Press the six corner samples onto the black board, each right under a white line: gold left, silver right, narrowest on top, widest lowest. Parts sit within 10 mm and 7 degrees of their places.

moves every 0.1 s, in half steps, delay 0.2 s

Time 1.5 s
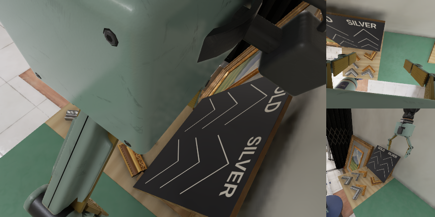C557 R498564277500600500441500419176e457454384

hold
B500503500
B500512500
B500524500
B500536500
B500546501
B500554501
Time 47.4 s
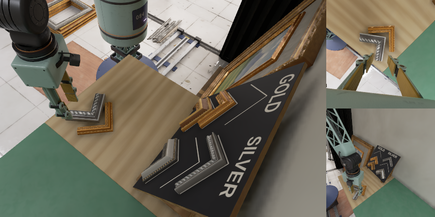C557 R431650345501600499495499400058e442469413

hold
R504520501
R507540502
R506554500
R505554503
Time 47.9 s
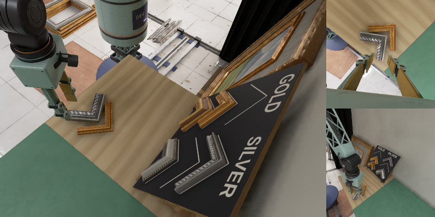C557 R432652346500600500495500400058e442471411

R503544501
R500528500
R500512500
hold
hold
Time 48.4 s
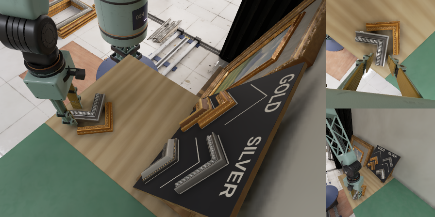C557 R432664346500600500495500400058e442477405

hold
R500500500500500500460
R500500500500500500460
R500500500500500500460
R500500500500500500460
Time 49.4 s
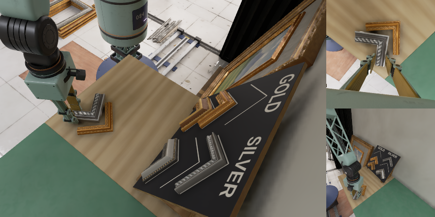C557 R432662346500600499495499400038e442477406

R518424484488492510500
R533418473480488515500
R545424463472486517500
R556438457468486512500
R562448451468486504500
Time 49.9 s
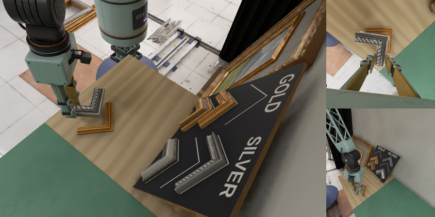C557 R438644340492598485504485401038e452463419

R555458455470488497500
R539476471479492494500
R522490485487496493500
R515496489491498492500
R515494489492498494500
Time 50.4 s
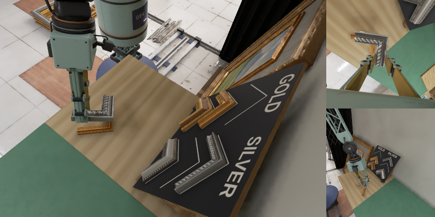C557 R451634331493593463512464408038e458457426

R517492488492498496500
R519494488492498496500
R515492489492498496500
R515494487492496494500
R519494488492496494500
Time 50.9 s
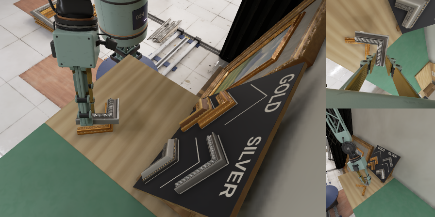C557 R455632327498590456512457411038e458456427

R524490482491496490500
R529492485492496488500
R528492481492496488500
R528492481492496488500
R527490479489496487500
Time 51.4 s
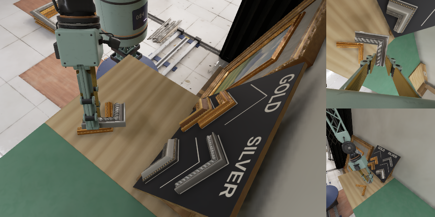C557 R461630323506586450511450414038e458456427

R540486466485494480500
R556484453482492470500
R566484450485490465500
R565484452488488462500
R563486453489488459500
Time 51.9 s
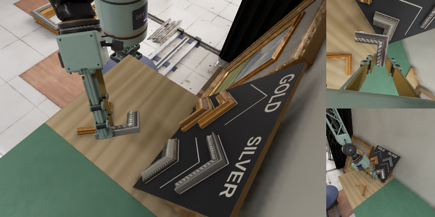C557 R474626313524577441504439421038e456459423

R561488454493486458500
R559490454495484458500
R557492455498484459500
R555494455498484461500
R556496457498484467500
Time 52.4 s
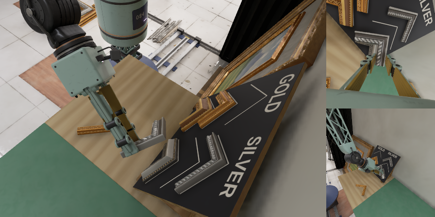C557 R490623301555561443491437423038e450471411

R549500463499488475500
R539504471500494485500
R522502483498498492500
hold
R499500498
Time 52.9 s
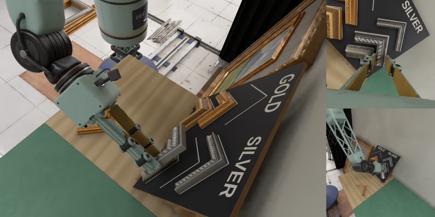C557 R502623292570550449487439422038e449482400

R500502500
hold
hold
R513508489
R526518481
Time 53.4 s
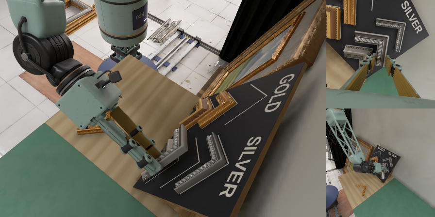C557 R502623292570550449487439422038e449482400

R529522478
R520514483
R513508489
R512508492
R510508493
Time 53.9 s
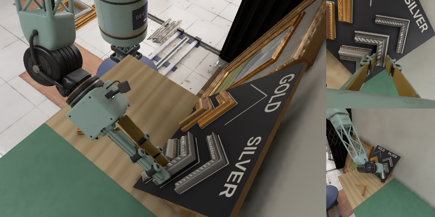C557 R508627288570550449487439422038e452486396

R508506493
R506506494
hold
hold
R503504497
R501502497500500500511
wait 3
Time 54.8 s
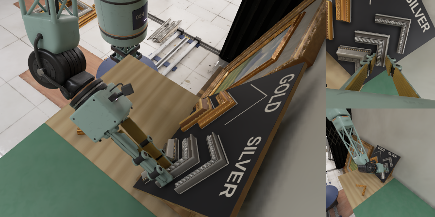C557 R508628287570549449487438422038e453487395

hold
hold
hold
R483490512
R466478525501502502497
R451466537499504509500
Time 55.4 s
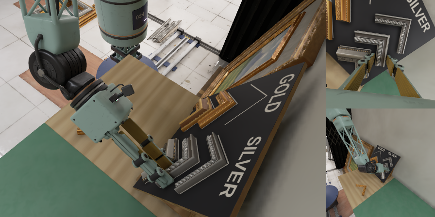C557 R509628287570550449487439422049e453486396

R449468539497508518500
R453476536496512526500
R459484530496512535500
R465492528499512538500
R461496529501512537500
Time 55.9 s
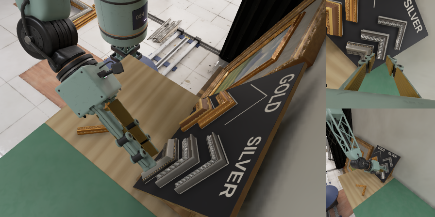C557 R496621296559556442490434425046e452471410

R460498532501510537500
R460504532504508539500
R458508534508508539500
R461512535510508539500
R459516536514508538500
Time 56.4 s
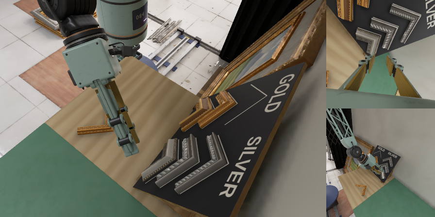C557 R484620305530573439507434425046e459460422

R461518535515506535500
R472516525514504525500
R484512516511502515500
R490508507507502510500
R490508509507502508500
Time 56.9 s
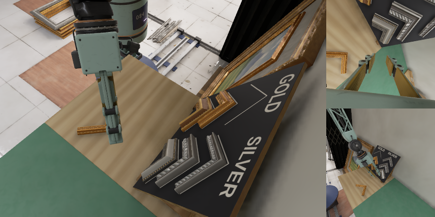C557 R476624312511583445519444419046e465457426

R490508509507502508500
R488506508505502509500
R487506506505502509500
R490506507506502506500
R486512515511502507500
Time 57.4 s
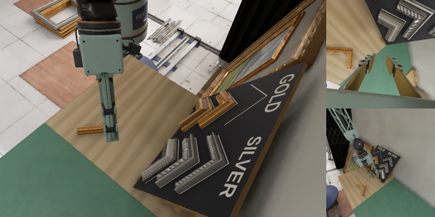C557 R473626315504586449522450416046e466457426

R474524525521502512500
R463536535530502516500
R458548545540504513500
R461552542540506506500
R461548537538506501500
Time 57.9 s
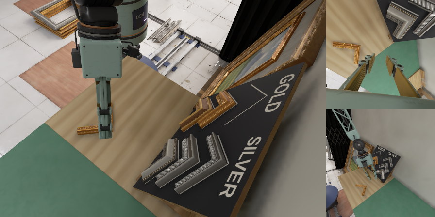C557 R465634322493594467524470408046e467460422

R465550534536506495500
R468548531532508490500
R473542527526506488500
R478538522516504491500
R482528516506502494500
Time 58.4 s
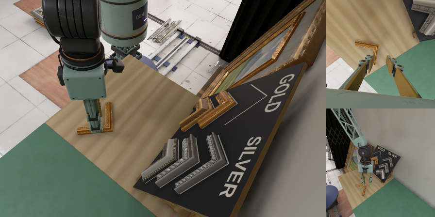C557 R457645330497600495518496402046e459471410

R490514509
hold
hold
R500500500
R500508500
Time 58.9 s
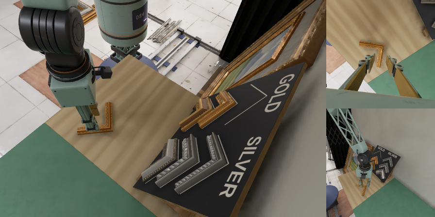C557 R454650333501600500517500401046e457473408

R498526501500502500500
R498544501500504500500
R498554501
R500550500
R500538500
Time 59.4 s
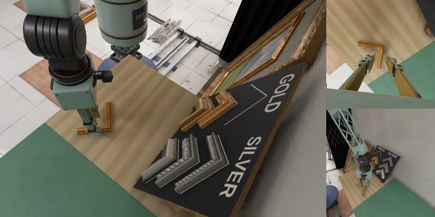C557 R454656333501600500515500401046e456478403

R500524500
R500510500
hold
hold
hold
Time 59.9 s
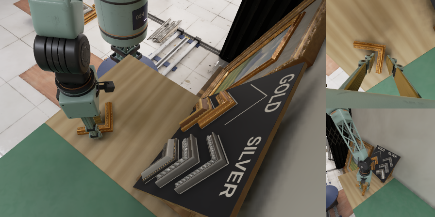C557 R454664333501600500515500401046e456481400

R500500500500500500460
R500500500500500500460
R500500500500500500460
R500500500500500500464
hold
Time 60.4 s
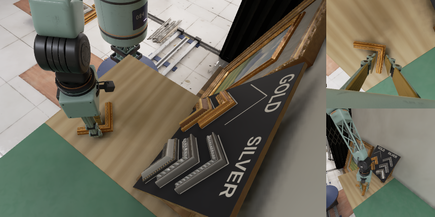C557 R454664333501600500515500401026e456481400

hold
R500490500
R502470499
R511446501497500503500
R531428499490496507500
R554420498480492510500
